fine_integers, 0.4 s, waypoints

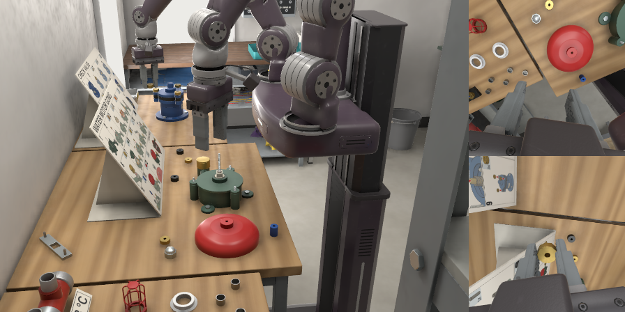R 451 -385 1086, 1 0 -100, -95 -30 -1, 25. L 288 277 1161, 1 -1 -100, -62 -79 0, 54. Base. Camera 339 1170 1545, -10 -90 -43, -99 11 -1
45106,-38535,108625,-25295,18566,-145,2473,28833,27742,116103,29631,-10276,166,5408,0,0,0

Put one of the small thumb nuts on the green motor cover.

45219,-38543,108589,-25258,18698,-130,14,28933,27722,116070,29561,-10268,117,5408,-10073,1013,-17
